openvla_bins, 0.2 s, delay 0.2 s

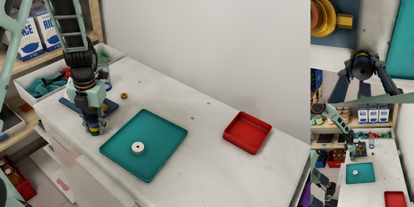R -205 80 783, -2 76 65, 97 16 -16, 36. Base. Camera 605, 3 -75 -66

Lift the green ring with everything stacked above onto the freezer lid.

128 126 126 128 128 128 48 128 128 128
